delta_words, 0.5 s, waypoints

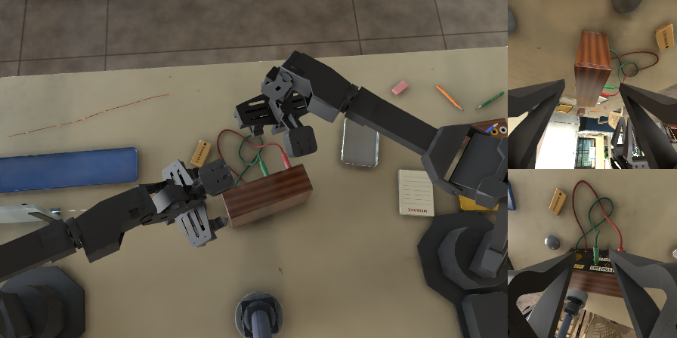R 20 800 327, -20 97 -15, 91 24 34, 40. L -72 802 186, 47 86 21, -42 0 91, 66. Camera 972, 0 95 30, 100 0 0

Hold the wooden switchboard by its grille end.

R left 1 up 3 away 1 ccw 1 L tipnear 1
